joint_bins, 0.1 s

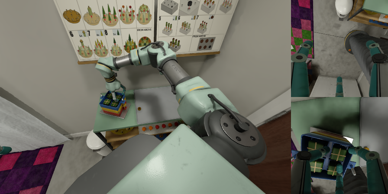R joints 94 29 -108 82 -115 93 3, 567 -193 129, 0 -9 -100, -93 -38 3, 56, tips 0 -36 146, 29 18 146, -32 18 146. L joints 112 61 -86 124 -114 128 -60, 369 289 336, 0 0 -100, 19 -98 0, 142, tips 0 82 147, 71 -41 147, -71 -41 147. Torso joints 400. Base. Head -39 48. Camera 87 -49 633, 52 -42 -74, -63 -78 0

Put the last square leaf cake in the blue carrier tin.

132 128 128 129 129 131 127 123 128 127 128 128 129 128 127 129 128 128 128 128 128 128 128 128 255 128 128 128 128 128 128 128 128 128 128 128 128 128 128 128
